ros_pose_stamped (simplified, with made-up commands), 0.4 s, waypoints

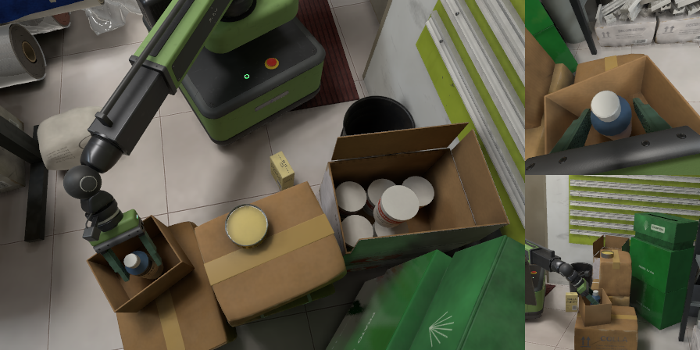R 614 -584 350, 67 -6 -74, -9 -100 0, 73. Camera 881 -348 1206, -34 16 -93, 52 85 -5
pose: {position: {x: 0.6140, y: -0.5841, z: 0.3503}, orientation: {x: 0.932, y: -0.043, z: 0.360, w: 0.016}}
gripper: {position: 0.0734}

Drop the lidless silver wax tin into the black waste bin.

pose: {position: {x: 0.6133, y: -0.5842, z: 0.4491}, orientation: {x: 0.928, y: -0.043, z: 0.369, w: 0.017}}
